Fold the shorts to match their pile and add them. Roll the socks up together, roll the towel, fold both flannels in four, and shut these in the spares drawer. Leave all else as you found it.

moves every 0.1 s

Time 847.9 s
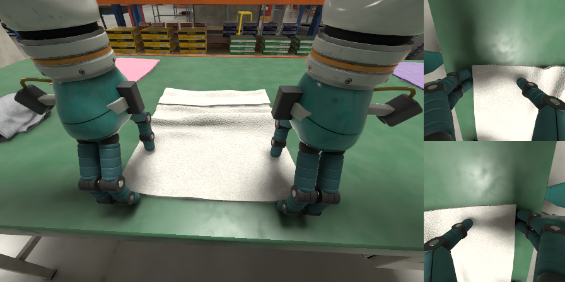C543 R526550282498600502493502400076t500454645i512547647m488547647e579438280 L470550285503600502507498600078t500548645i512452647m488452647e403458278 E500543

R500501503i500495500m500495500 L500501504i500505500m500504500
R500500503m500495500 L500501503t500499500i500505500m500504500
R500500503t500501500i500495500m500495500 L500501503t500498500i500505500m500504499
R500501504t500503500i500495500m500495500 L501501504501500499500t500498500i500505500m500505499
R500501504501500500500t500505500i500495500m500495500 L501500504t500497500i500505500m500505500
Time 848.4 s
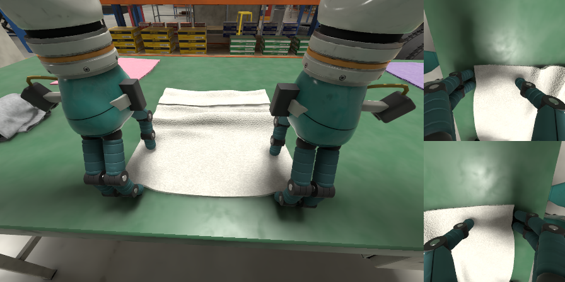C543 R526550283498600502493502400068t500456645i512542646m488540647e579438280 L471550287504600502507497600071t500545645i512456646m488458646e403458278 E500543

R500500504t500505500i500495500m500495500 L500501504t500495500i500505500m500505500
R501500504t500505500i500495500m500495500 L500501504t500495500i500505500m500505500
R501501504t500505500i500495500m500495500 L500501504t500495500i500505500m500505500
R500501503t500505500i500495500m500495500 L500501503t500495500i500505500m500505500
R500501503t500505500m500495500 L500501503501500500500t500495500i500505500m500505500
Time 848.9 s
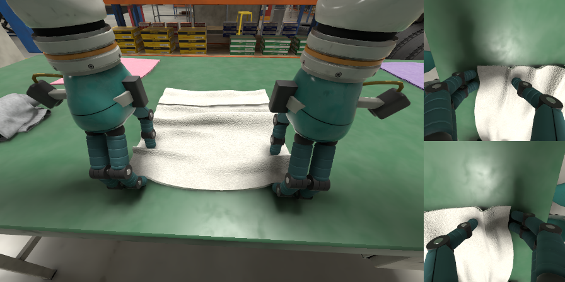C543 R526550285498600503493503400055t500463645i512536646m488534647e579438280 L471550289504600503507497600058t500539645i512461646m488465646e403458278 E500543

R500501503501500500500t500505500i500495500m500495500 L500501503t500495500i500505500m500505500
R500501504t500504500i500495500m500495500 L500501504t500495500m500505500
R501501504t500504501m500495500 L500501504t500495500i500505500m500505500
R501501504t500504501i500495501m500495500 L500501504501500500500t500495500i500505501m500505500
R500501504501500500500t500504500i500495500m500495500 L500501504t500495500m500505500
